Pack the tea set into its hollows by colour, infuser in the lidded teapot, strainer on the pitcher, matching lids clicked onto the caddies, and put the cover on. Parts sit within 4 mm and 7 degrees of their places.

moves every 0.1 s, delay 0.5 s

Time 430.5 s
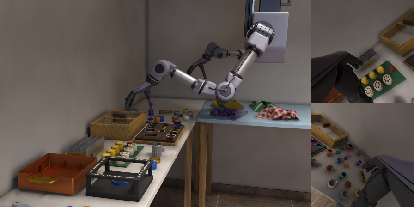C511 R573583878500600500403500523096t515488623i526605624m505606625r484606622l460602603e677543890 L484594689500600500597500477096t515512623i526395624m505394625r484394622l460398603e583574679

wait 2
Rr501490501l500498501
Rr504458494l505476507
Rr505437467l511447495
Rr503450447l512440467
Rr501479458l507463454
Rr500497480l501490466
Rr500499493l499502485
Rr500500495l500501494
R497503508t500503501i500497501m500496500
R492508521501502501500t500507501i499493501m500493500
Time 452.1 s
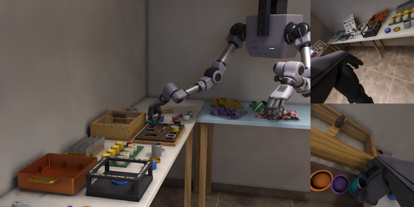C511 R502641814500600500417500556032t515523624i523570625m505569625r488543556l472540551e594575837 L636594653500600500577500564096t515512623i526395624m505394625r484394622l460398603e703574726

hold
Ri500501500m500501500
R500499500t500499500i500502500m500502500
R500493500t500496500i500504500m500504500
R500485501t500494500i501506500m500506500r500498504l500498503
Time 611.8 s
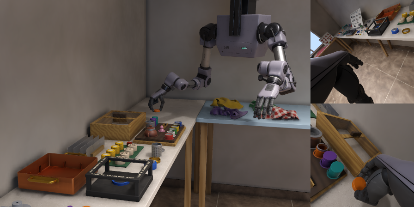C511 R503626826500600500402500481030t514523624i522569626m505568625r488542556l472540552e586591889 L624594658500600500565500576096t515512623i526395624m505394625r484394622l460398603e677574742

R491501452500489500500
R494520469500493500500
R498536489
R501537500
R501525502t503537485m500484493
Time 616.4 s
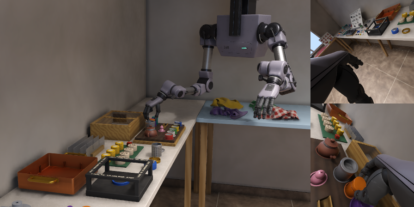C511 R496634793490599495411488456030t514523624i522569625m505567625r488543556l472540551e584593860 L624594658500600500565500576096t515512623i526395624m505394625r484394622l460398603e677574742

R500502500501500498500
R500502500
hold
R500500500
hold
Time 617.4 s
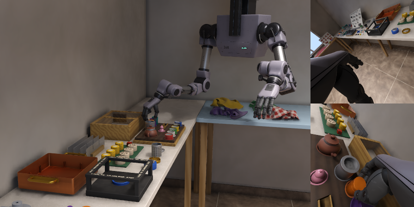C511 R496636792500600500410500456030t514523624i522569625m505567625r488543556l472540551e579592856 L624594658500600500565500576096t515512623i526395624m505394625r484394622l460398603e677574742

Rt500500499i500501500m500501500
Rt500498500i500503500m500503500
R500499500t500495500i501506500m500506500r500499503l500499502
R500496500t501497500i500504500m500506500r500499505l501498505
R500491500t501499500i500501500m500503500r500499505l501497506
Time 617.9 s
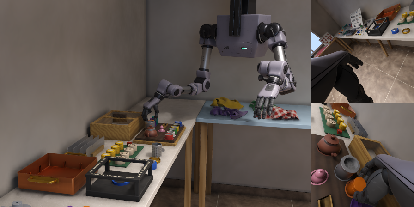C511 R496636792500600500410500456035t514520624i523571626m505569625r488543556l472540551e579592856 L624594658500600500565500576096t515512623i526395624m505394625r484394622l460398603e677574742

R500488500r500499505l500498505
R500491500t500501500r500499505l500500504
Rr500499504
Rt500501500l500500502
hold
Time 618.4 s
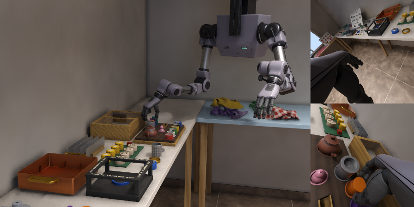C511 R496635793500600500410500456044t515517624i523576626m505575625r488542560l473538555e579592856 L624594658500600500565500576096t515512623i526395624m505394625r484394622l460398603e677574742

Rt500501500i500498499m500499500
Rt500504500i499494499m500496500r500500501
Rt500504500i500495500m500496500
Rt500504500m500496500
Rt500504500i500497500m500496500
Ri500495500m500496500
Rt500504500m500496500
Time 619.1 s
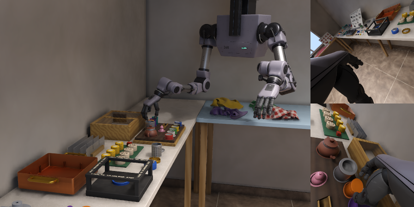C511 R496632793500600500410500456041t515518624i523574625m505575625r489540565l473537560e579592856 L624594658500600500565500576096t515512623i526395624m505394625r484394622l460398603e677574742

Rt500504500i500496500m500496500
Rt500504500i500495500m500496500
Rt500504500m500496500
Rt500504500i500495500m500496500
Rt500504500i500495500m500496500
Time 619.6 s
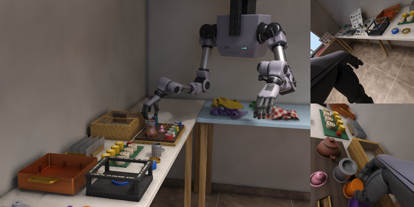C511 R496632793500600500410500456028t515524624i522567625m505568625r489540566l473537560e579592856 L624594658500600500565500576096t515512623i526395624m505394625r484394622l460398603e677574742

Rt500504500m500496500
Rt500504500m500495500
Rt500504500i500499500
Rt500504500m500498500
Rt500503499i500497499m500499499r500500499l500500499
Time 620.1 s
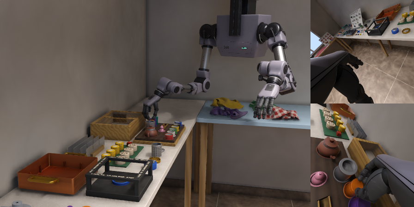C511 R496632793500600500410500456016t515530624i522560625m505562625r489540566l473537560e579592856 L624594658500600500565500576096t515512623i526395624m505394625r484394622l460398603e677574742

Rt499500500i500499500m500500501r500499500l500500499
Rt500501500m500499500l500500499
R501502500t500506498i500498499m500497499r500500499
R503503499t500501500i500501500m500501500r500501500l500500501
R503505500m500501501
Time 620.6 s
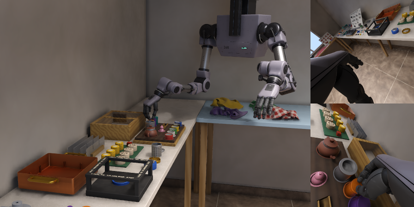C511 R496632793500600500410500456004t515537624i521555625m505556625r489540566l473538559e579592856 L624594658500600500565500576096t515512623i526395624m505394625r484394622l460398603e677574742

R502506500m500502501r500500501
R502507501t500498501
R503510502t500498501i500502501
R504512502m500502501
R504514503t500497501i500503501
R505516503m500503501
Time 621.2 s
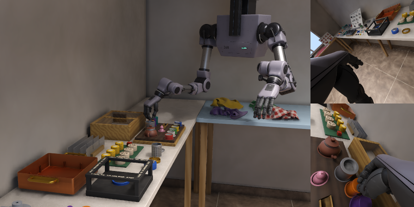C511 R497633792500600500410500456001t515539623i521555625m505555625r489541566l473537560e580592856 L624594658500600500565500576096t515512623i526395624m505394625r484394622l460398603e677574742

R506518503m500503501
R502501500500500500500t500496502i500503501
R501501501i500504501
R500501500500500500500t500495502i500503501
Rt500499500i500499500m500499500
